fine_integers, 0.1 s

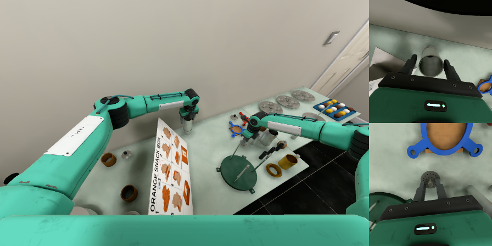R 609 -410 28, 0 0 -100, 55 -84 0, 27. L 709 -23 129, 15 7 -99, 42 -91 0, 71. Base. Head 0 47. Camera 136 -2 720, 68 0 -73, 0 -100 0
60944,-40989,2807,-30106,-8934,47,2728,70856,-2263,12916,-30220,-6712,-2528,7142,0,0,0,-12,8193

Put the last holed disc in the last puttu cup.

60950,-40972,2761,-30116,-8915,36,28,70883,-2266,12898,-30219,-6715,-2524,3143,-4,18,-4,-15,8195
